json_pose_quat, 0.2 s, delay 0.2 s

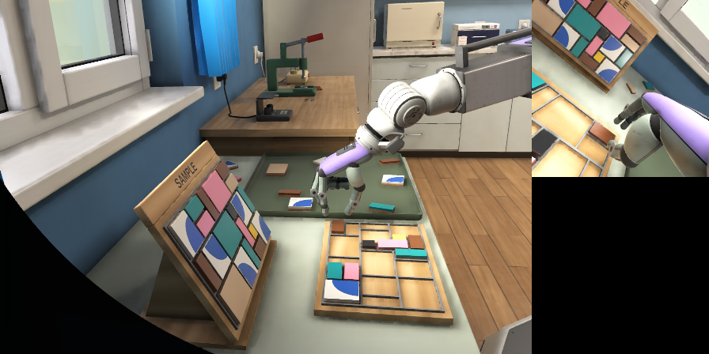R 723 233 833, 2 1 -100, 100 -8 2, 29, tips 15 26 122, 24 70 123, 6 69 123, -8 32 78, -19 32 70. Base. Camera 777 1093 1205, 9 -94 -33, -100 -8 -4
{"arm": {"position": [0.723, 0.233, 0.833], "rotation": [0.002, 0.736, 0.677, 0.009], "gripper": 0.029, "thumb": [0.015, 0.026, 0.122], "index": [0.024, 0.070, 0.123], "middle": [0.006, 0.069, 0.123], "ring": [-0.008, 0.032, 0.078], "little": [-0.019, 0.032, 0.070]}, "base": [0.000, 0.000, 0.000]}

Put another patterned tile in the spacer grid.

{"arm": {"position": [0.724, 0.127, 0.849], "rotation": [0.002, 0.792, 0.611, 0.008], "gripper": 0.052, "thumb": [0.015, 0.013, 0.122], "index": [0.024, 0.083, 0.123], "middle": [0.006, 0.083, 0.123], "ring": [-0.008, 0.031, 0.078], "little": [-0.018, 0.032, 0.070]}}
